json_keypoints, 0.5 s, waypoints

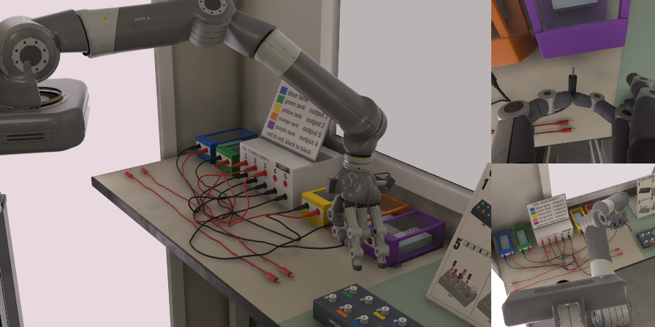R 708 -94 833, -11 -10 -99, 25 -97 7, 0, tips 0 -13 157, 30 95 177, 0 8 160, -30 96 176. Base. Camera 293 -1493 1590, 13 92 -36, 99 -14 -1
{"arm": {"points": [721.8, -82.5, 951.9, 705.7, -84.6, 832.5, 710.6, -103.9, 833.9], "thumb": [0.0, -13.3, 157.4], "index": [30.3, 94.6, 176.6], "middle": [0.0, 8.4, 159.6], "ring": [-30.3, 96.1, 176.1]}, "base": [0.0, 0.0, 0.000]}

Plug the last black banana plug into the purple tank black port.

{"arm": {"points": [726.8, -76.4, 937.5, 710.2, -81.7, 818.4, 718.0, -100.0, 819.8], "thumb": [0.0, -8.1, 154.3], "index": [30.3, 94.5, 176.7], "middle": [0.0, -0.2, 154.5], "ring": [-30.3, 94.8, 176.7]}, "base": [0.1, 0.0, 0.000]}
